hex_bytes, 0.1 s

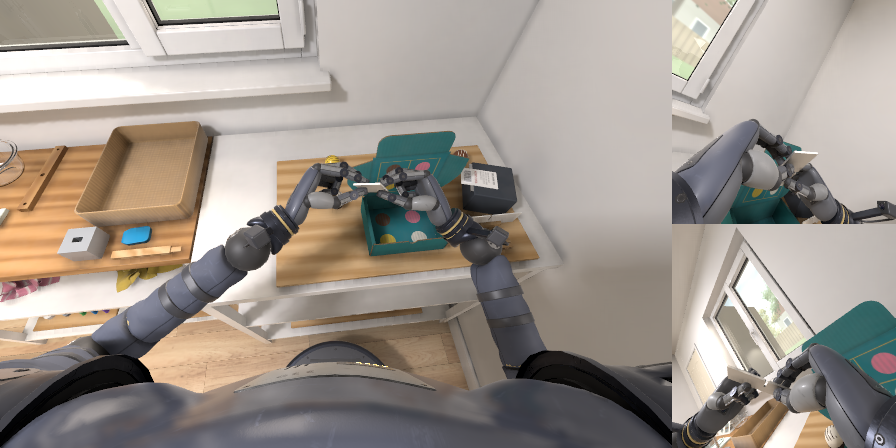R 94 401 319, -100 -1 4, 4 -47 88, 0, tips 15 39 125, 24 53 125, 7 54 125, -10 43 56, -22 42 51. L 43 365 297, 98 14 11, 3 47 -88, 0, tips 15 -39 124, 25 -51 125, 6 -53 125, -9 -40 58, -21 -40 53. Base. Camera 638, 0 86 51, 100 0 0

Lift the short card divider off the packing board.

800800800800800800F298007EA8028018147FF803816802800800800800800800800800800800800800FFF800800800800800800800800800800800800800800800800800800
